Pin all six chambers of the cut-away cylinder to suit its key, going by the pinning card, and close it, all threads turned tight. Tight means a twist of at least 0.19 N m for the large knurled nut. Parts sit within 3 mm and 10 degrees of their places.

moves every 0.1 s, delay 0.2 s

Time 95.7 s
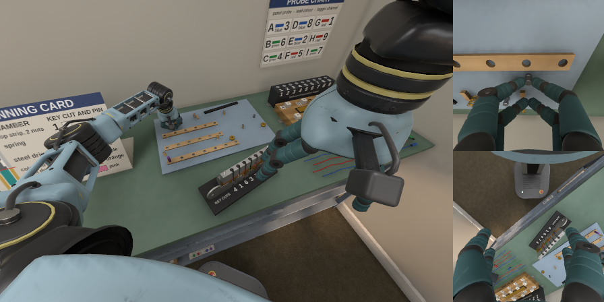C551 R532552280500600500406500534111t519434631i519566631m481566631r481434631e601512251 L435634402489594532406501466007t518511630i519488631m481493628r481507628e416573312 E520550

hold
hold
L501491499
L501482499500500501500
L504470497500502501500
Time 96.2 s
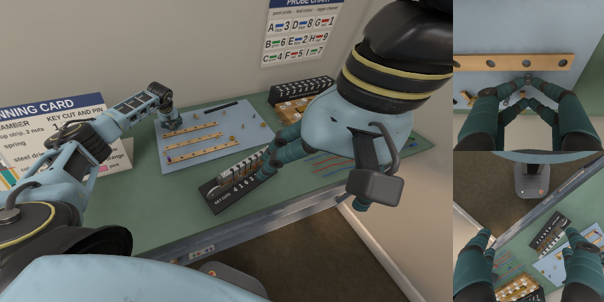C551 R532552280500600500406500534111t519434631i519566631m481566631r481434631e601512251 L435634402489594532406501466006t518511630i519488630m481494628r481506628e416573312 E520550

L509463493500504501500i500514494m500506498r500494498
L522461484500509500500
L535464474500513500500
L547469465500516500500
L553475460500517500500t500493497i500512495m500505498r500495498
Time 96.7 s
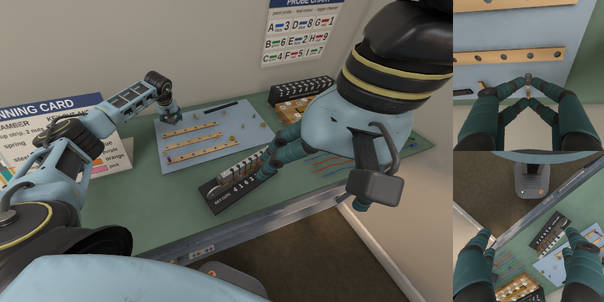C551 R530550278500600500406500535111t519434631i519566631m481566631r481434631e599511249 L438621397490594533404500472006t518511630i519488630m481494628r481506628e412568309 E520550

L557480458499518500500r500496498
L558483457499518500500i500511495m500504498e499497500
L559484457499518500500
L558485456499518500500r500496498
L559485456499519500500
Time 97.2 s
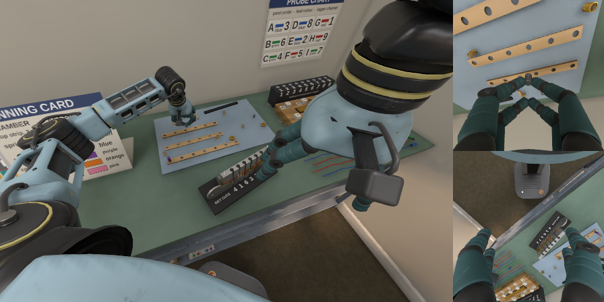C551 R532552280500600500406500534111t519434631i519566631m481566631r481434631e601512252 L458614386497594535400500492007t518511630i519488630m481494628r481506628e410568309 E520550

L559485456499519499500
L559485456499519499500
L559485456500518499500
L558485456500518500500
L558485457500518500500
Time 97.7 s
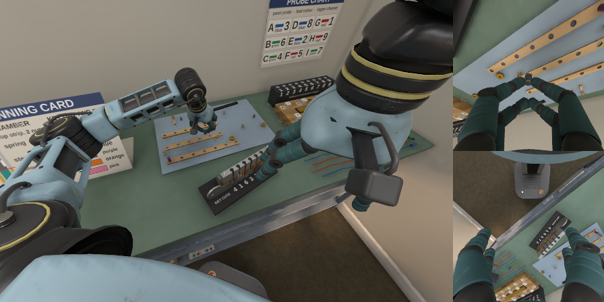C551 R532552280500600500406500534111t519434631i519566631m481566631r481434631e601512252 L483608368506594534402500519007t518511630i519488630m481494628r481506628e413568311 E520550

L558486457499518500500
L558486457499518500500e535500514
L557488457500518500500e538500513
L555492458500517500500e537500511
L548499462500516500500
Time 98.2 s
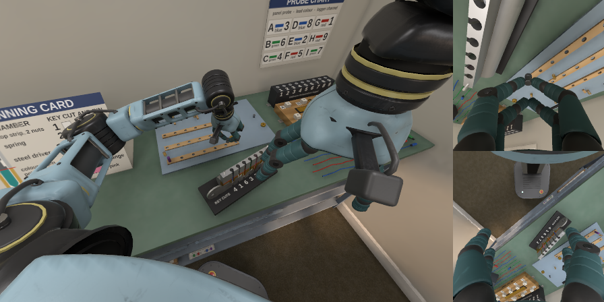C551 R532552280500600500406500534111t519434631i519566631m481566631r481434631e601512252 L506602351514594531409499543007t518511630i519488630m481494628r481506628e425570317 E520550

L540506468500513499500
L527512478500510499500
L516515487500507499500
L506512493
hold
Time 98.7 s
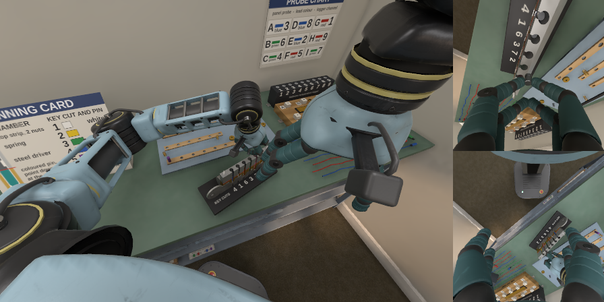C551 R532552280500600500406500534111t519434631i519566631m481566631r481434631e600512252 L522603339519594529418499558007t518511630i519488630m481494628r481506628e438570320 E520550

L500503498
hold
hold
hold
L499501499
L498503498
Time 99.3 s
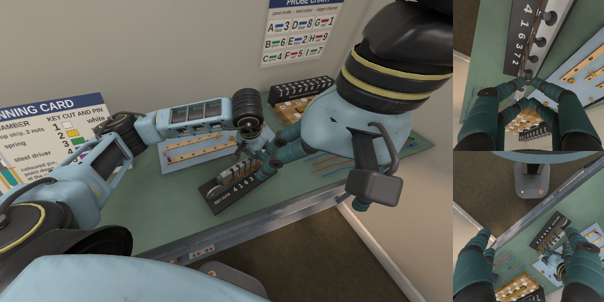C551 R532552280500600500406500534111t519434631i519566631m481566631r481434631e601512252 L524606338521594528421500561007t518511630i519488630m481494628r481506628e438572320 E520550

L498504498
L499505498
L499506499
L500506499
hold
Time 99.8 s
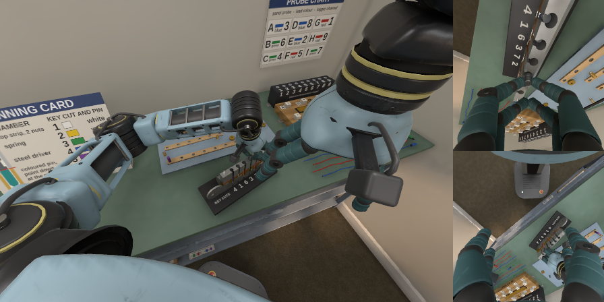C551 R532552280500600500406500534111t519434631i519566631m481566631r481434631e601512252 L524607338521594528421500561007t518511630i519488630m481494628r481506628e438573319 E520550

L500502499
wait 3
Lt500497499i500506498m500502499r500498499
Lt500499500i500499500m500499500r500500501
Lt500502500i500498500m500498500r500502500
Lt500504500i500496500m500496500r500504500
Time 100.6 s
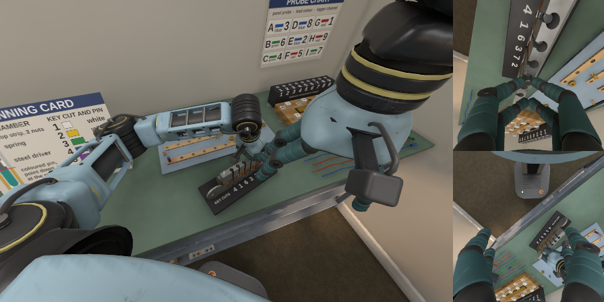C551 R532552280500600500406500534111t519434631i519566631m481566631r481434631e601512252 L524609338521594528421500561007t518511630i519488630m481494628r481506628e438573319 E520550

Lt500507500i500495500m500493501r500507501
Lm500492502r500508502
Lm500493502r500508502
Lm500495501
hold
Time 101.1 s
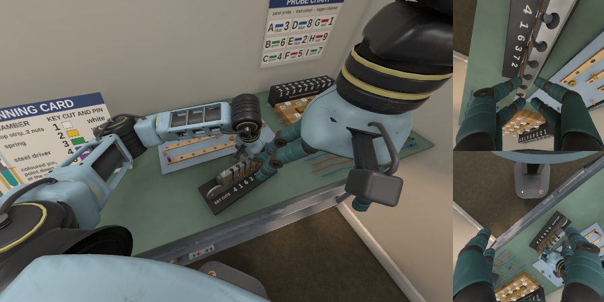C551 R532552280500600500406500534111t519434631i519566631m481566631r481434631e601512252 L524609338521594528421500561019t518518631i519482631m481487629r481513630e438573319 E520550

Lr500502500
L500496499m500498500
L499489499r500501500
L497482503499497500500
L492477511499493500500
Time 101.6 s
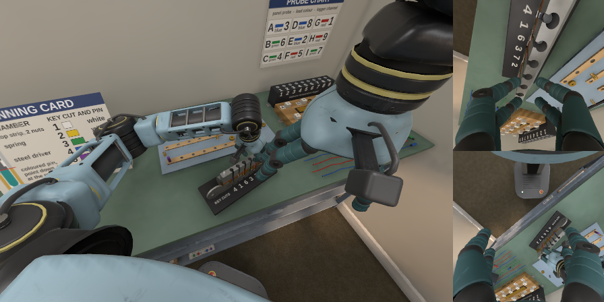C551 R532552280500600500406500534111t519434631i519566631m481566631r481434631e601512252 L524608338521594528420500561022t518519631i519481631m481481630r481518631e438573319 E520550

L484482523500488500500
L475492536500484500500
L469504545500481500500
L465512551500479500500
L464517553500478500500
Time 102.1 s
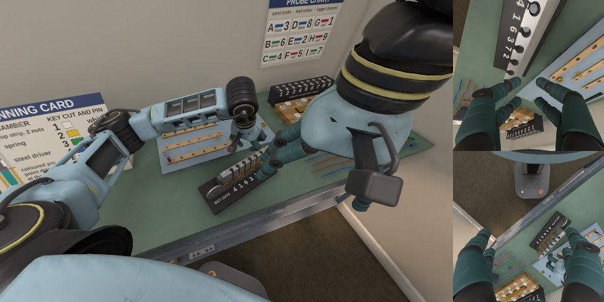C551 R532552280500600500406500534111t519434631i519566631m481566631r481434631e601512252 L518603346517594529413500550022t518519631i519481631m481481630r481519631e436570320 E520550

L463519553501478500500
L462520553501477501500
L463520553501477501500
L463521552501478501500
L465523550501478500500
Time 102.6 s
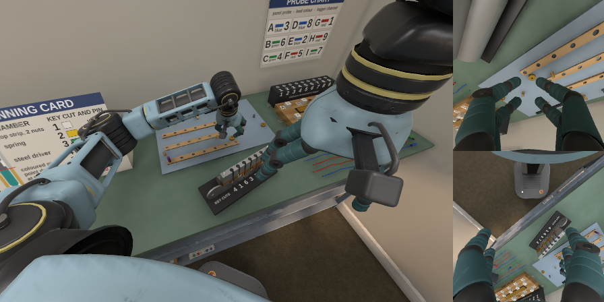C551 R532552280500600500406500534111t519434631i519566631m481566631r481434631e601512252 L504610367508594533402500522022t518519631i519481631m481481630r481519631e431571318 E520550

L469527543501480500500
L475530534501482500500
L483529522501486500500
L490526512501491500500
L496519504501495500500
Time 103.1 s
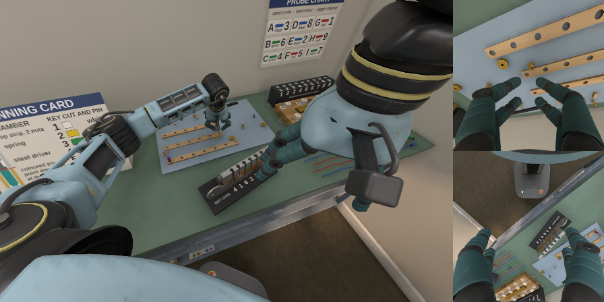C551 R532552280500600500406500534111t519434631i519566631m481566631r481434631e601512251 L491620385498594533400500494022t518519631i519481631m481481630r481519631e433572318 E520550

L499512500
hold
hold
hold
hold
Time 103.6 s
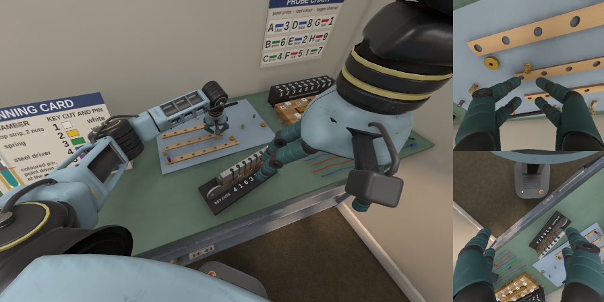C551 R532552280500600500406500534111t519434631i519566631m481566631r481434631e601512251 L490626387496594533401500488022t518519631i519481631m481481630r481519631e434575318 E520550

L501507500
L502515500
L502520500
L501519500501500500500
L500513499
hold
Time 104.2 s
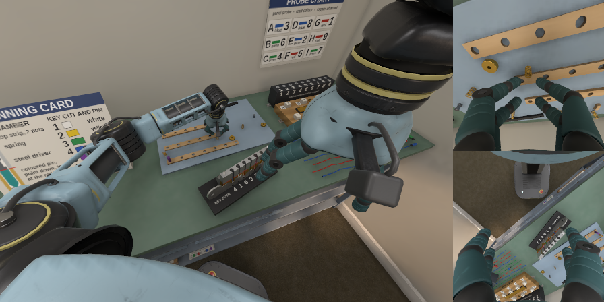C551 R532552280500600500406500534111t519434631i519566631m481566631r481434631e601512252 L490629387496594533401500488022t518519631i519481631m481481630r481519631e435576318 E520550

hold
hold
hold
Lt500496500i500505500m500504500r500496500
hold
Lt500496500r500496500
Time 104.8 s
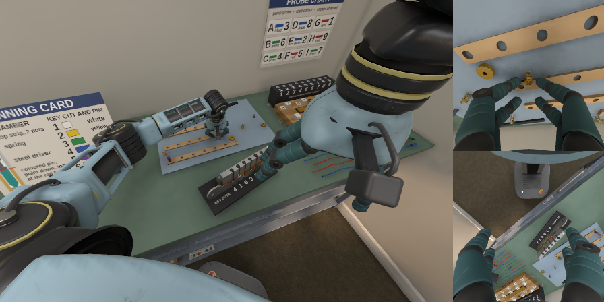C551 R532552280500600500406500534111t519434631i519566631m481566631r481434631e601512252 L490633388496594534401500488022t518519631i519481631m481481630r481519631e436577317 E520550

Lt500496500i500505500m500504500r500496500
Lt500496500r500496500
Lm500503500
Lt500499500i500502499m500501500r500499500
Lt500497498i500507497m500505498r500495498
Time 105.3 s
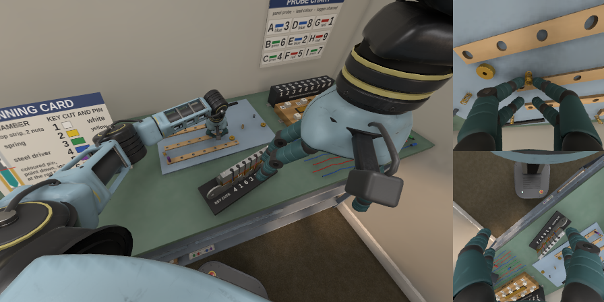C551 R532552280500600500406500534111t519434631i519566631m481566631r481434631e601512252 L490633388496594534401500488010t518513631i519487631m481485630r481514631e436577317 E520550

Lt500496498i500509496m500506498r500494497
Lt500495498i500509497m500506498r500494498
hold
hold
L500492499
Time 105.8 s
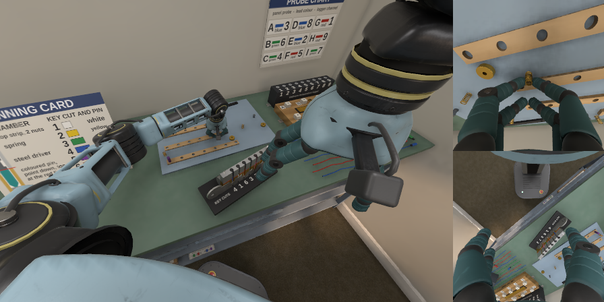C551 R532552280500600500406500534111t519434631i519566631m481566631r481434631e601512251 L490633388496594534401500488007t518512630i519488630m481492629r481507629e436577317 E520550

L500484499
L501473498500501500500
L502465494500503500500
L505461482500507501500e488486502
L508460469500511501500
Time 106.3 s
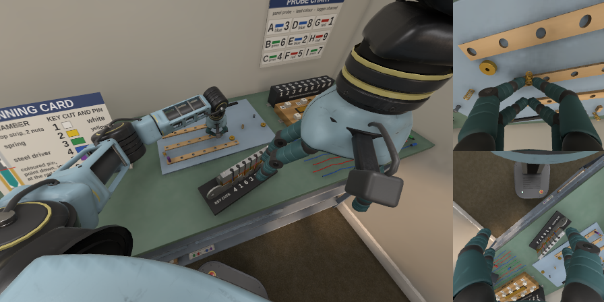C551 R532552280500600500406500534111t519434631i519566631m481566631r481434631e601512251 L490630388496594534401500488007t518512630i519489631m481492629r481506629e435576317 E520550

L512464456500515500500
L514469447500516500500
L516473441499517500500
L517476439499517501500
L517477438499517501500
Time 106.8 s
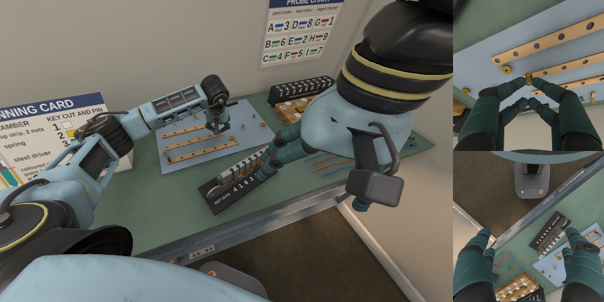C551 R532552280500600500406500534111t519434631i519566631m481566631r481434631e601512251 L494615376501594535400500503007t518512630i519489631m481492629r481506629e428572317 E520550

L517477437499517500500
L517477437499517500500
L517478437499517500500
L516481439499517501500
L515485442499516501500e507496504
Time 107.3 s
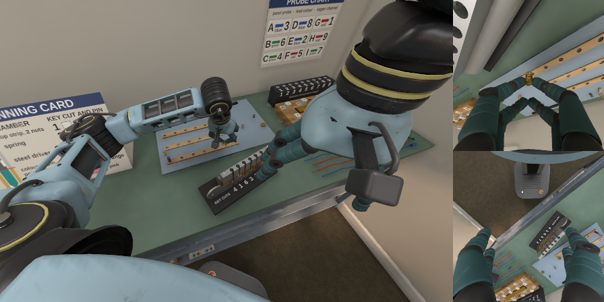C551 R532552280500600500406500534111t519434631i519566631m481566631r481434631e601512252 L501606352509593534403500526007t518512630i519489631m481492629r481506629e423571316 E520550

L514494449499514500500
L511503457499512500500
L508512471498509500500
L504515483
L502512492499503500500
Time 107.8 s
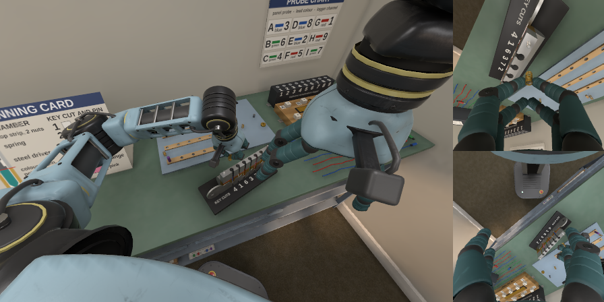C551 R532552280500600500406500534111t519434631i519566631m481566631r481434631e601512252 L506600333515594532410499543007t518512630i519489631m481492629r481506629e425570317 E520550

hold
hold
hold
L500500499
hold
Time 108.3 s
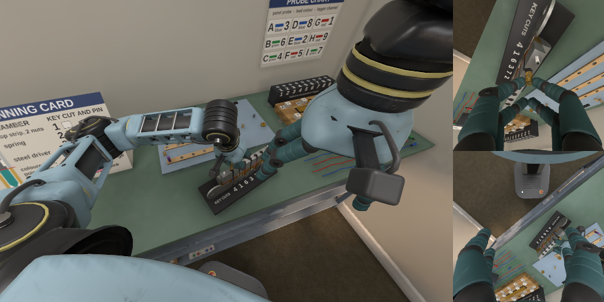C551 R532552280500600500406500534111t519434631i519566631m481566631r481434631e601512252 L508605327517594530413500549007t518512630i519489631m481492629r481506629e425572316 E520550

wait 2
L500501499
L500503499
L500505499
L500506500
L500508499
L500509499
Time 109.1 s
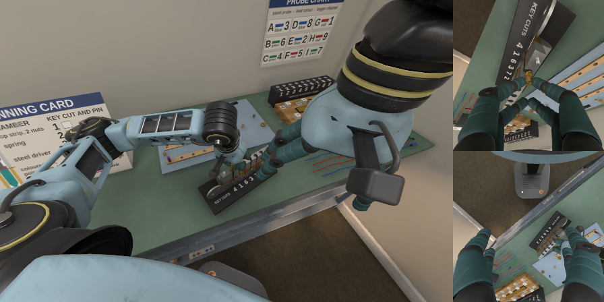C551 R532552280500600500406500534111t519434631i519566631m481566631r481434631e601512252 L508606327517594530413500549007t518512630i519489631m481492629r481506629e425572316 E520550

L500507499
hold
hold
hold
hold
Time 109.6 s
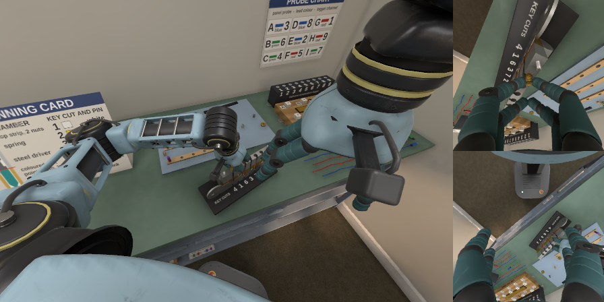C551 R532552280500600500406500534111t519434631i519566631m481566631r481434631e601512252 L508609327517594530413500549007t518512630i519489631m481492629r481506629e424573315 E520550

Lt500497500i500504499m500501500r500499500
Lt500500501i500499500m500501500r500501500
Lt500502500i500498500m500498500r500502500
Lt500504499i500496500m500495500r500504500
Lt500506500i500494500m500493501r500508501
Lm500493501r500509501
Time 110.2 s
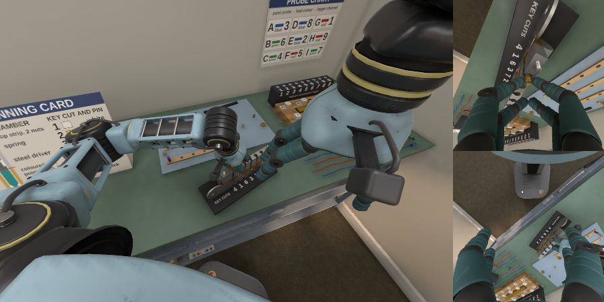C551 R532552280500600500406500534111t519434631i519566631m481566631r481434631e601512252 L508609327517594530413500549011t518514631i519487631m481491629r481508629e424573315 E520550

Lm500494502r500508502
Lm500495501r500505501
Lm500497501
hold
L500496499
L500489499m500499500
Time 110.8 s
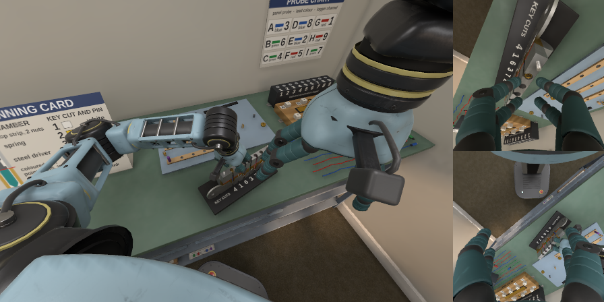C551 R532552280500600500406500534111t519434631i519566631m481566631r481434631e601512252 L508609327517594530413500549022t518519631i519481631m481482631r481518631e424573315 E520550

L496482501500499500500r500501500
L488478505499498501500
L475481511499497501500
L462488518498495501500
L451498524498494501500
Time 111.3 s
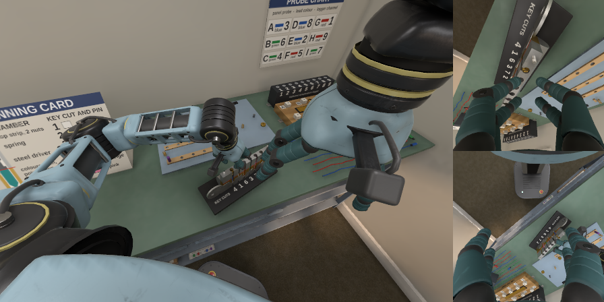C551 R532552280500600500406500534111t519434631i519566631m481566631r481434631e601512252 L506604328516594530412500548022t518519631i519481631m481481631r481519631e424572316 E520550

L444506527498494501500
L442511528498494502500
L441513528498493502500
L441514528498493502500
L441514529498493501500
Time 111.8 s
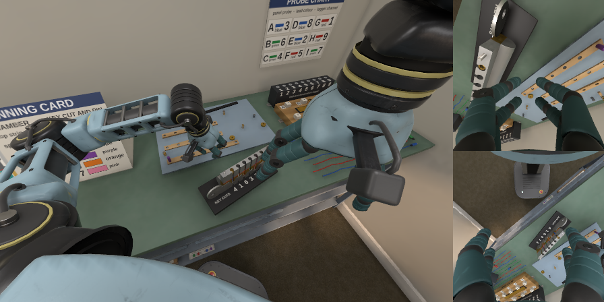C551 R532552280500600500406500534111t519434631i519566631m481566631r481434631e601512252 L486604338513595528409501542022t518519631i519481631m481481631r481519631e408567308 E520550

L441515529498493501500
L441514529498493501500
L441514528498493502500
L441515528498494502500
L443517527498494502500
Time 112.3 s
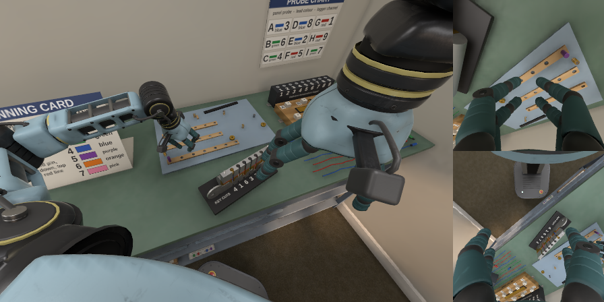C551 R532552280500600500406500534111t519434631i519566631m481566631r481434631e601512252 L463610350510596525406501533022t518519631i519481631m481481631r481519631e394561296 E520550

L445519526498494501500
L452522522498494501500
L462525517499494501500
L474526511
L486523506500497501500
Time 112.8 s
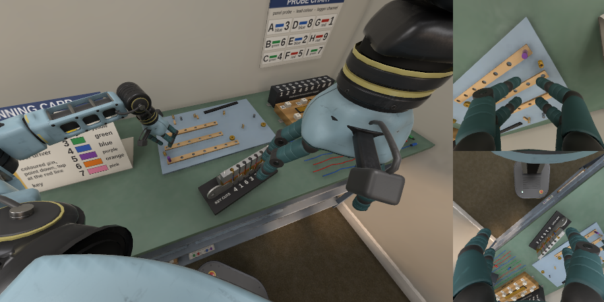C551 R532552280500600500406500534111t519434631i519566631m481566631r481434631e601512252 L441618361507597522403501525022t518519631i519481631m481481631r481519631e389557289 E520550

L494518502
hold
hold
hold
hold
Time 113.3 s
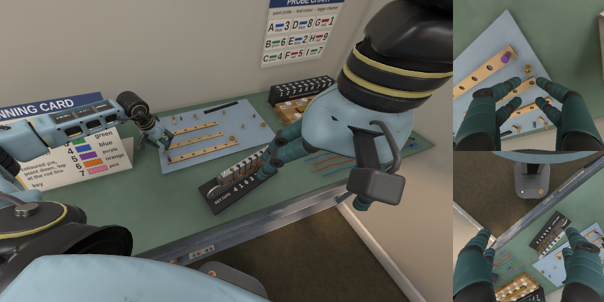C551 R532552280500600500406500534111t519434631i519566631m481566631r481434631e601512252 L436626363505597522402500522022t518519631i519481631m481481631r481519631e389558289 E520550

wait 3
L501499499
hold
hold
L502508499
L502516499
L502521498
L501519498
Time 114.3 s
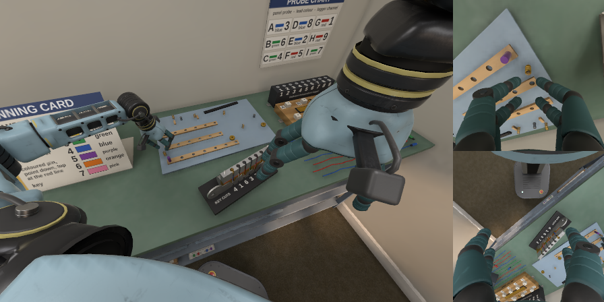C551 R532552280500600500406500534111t519434631i519566631m481566631r481434631e601512252 L436627363505597522402500522022t518519631i519481631m481481631r481519631e390559290 E520550

L500513498
hold
hold
hold
L501499499
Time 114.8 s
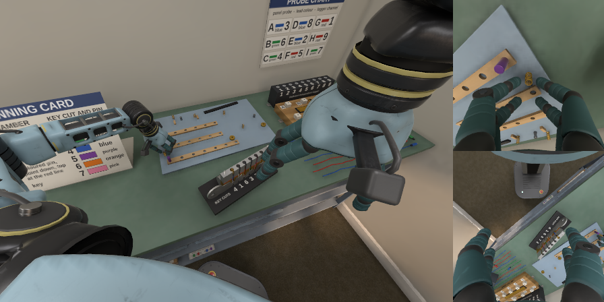C551 R532552280500600500406500534111t519434631i519566631m481566631r481434631e601512252 L436633363505597522402500522022t518519631i519481631m481481631r481519631e390561290 E520550

hold
Lt500494500i500506500m500504500r500496500
hold
Lt500494500i500506500m500504500r500496500
Lt500496500i500504500m500504500r500496500
Lm500504500r500496500
Lt500498499i500503499m500501500r500499500
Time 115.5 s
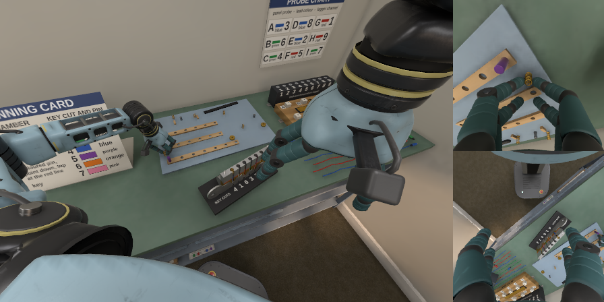C551 R532552280500600500406500534111t519434631i519566631m481566631r481434631e601512252 L436634363505597522402500522010t518513631i519486631m481485631r481515631e390561290 E520550

Lt500495498i500508497m500505498r500495498
Li500509496m500505497r500495497
Lt500494498i500510497m500506498r500494498
Li500509497
hold
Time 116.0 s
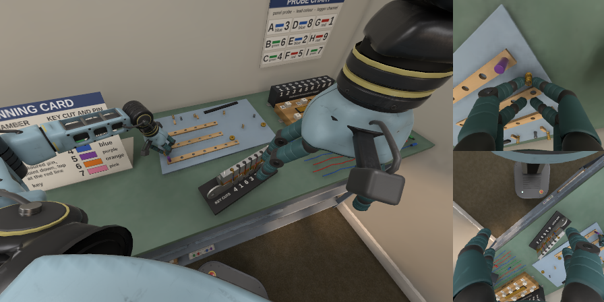C551 R532552280500600500406500534111t519434631i519566631m481566631r481434631e601512252 L436634363505597522402500522008t518512631i519488631m481490629r481510629e390561290 E520550

hold
L500491499t500495498i500508497m500499500r500501500
L501482499i500507497
L504470498500502500500t500496498r500502500
L510463495500506500500m500499500
L524460489500511500500t500495498i500508497m500501500r500499500
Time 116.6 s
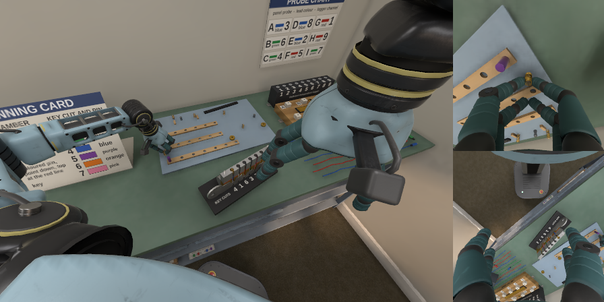C551 R532552280500600500406500534111t519434631i519566631m481566631r481434631e601512252 L436632363505597522402500522007t518511631i519488631m481492629r481508629e390560290 E520550

L539462483500515500500t500494498i500509496
L552467477499518500500m500502499r500497499e508501513
L559473474499520500500e513506518
L563477473500521500500
L565479471500521500500i500509497
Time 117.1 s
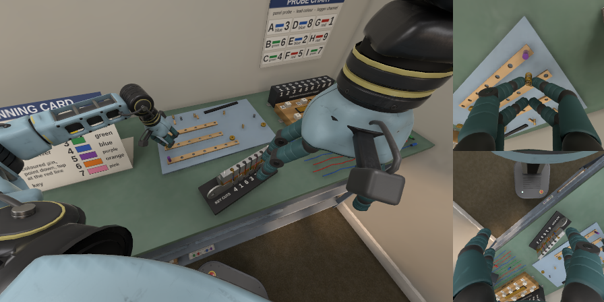C551 R532552280500600500406500534111t519434631i519566631m481566631r481434631e601512252 L447618359508597521407500535007t518511631i519488631m481493629r481508629e390559291 E520550

L565480471500521500500r500499500
L565480471500521500500
L565481471500521500500
L565481470500521500500
L565482470500520500500
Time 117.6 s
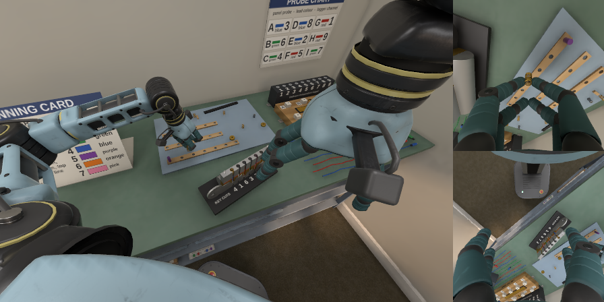C551 R532552280500600500406500534111t519434631i519566631m481566631r481434631e601512252 L472609348513598518420500560007t518511631i519488631m481493628r481507629e399563301 E520550

L564482470500520500500
L564483470500520499500e550504528
L561487471500520499500
L555495473500518499500
L546503477500516500500
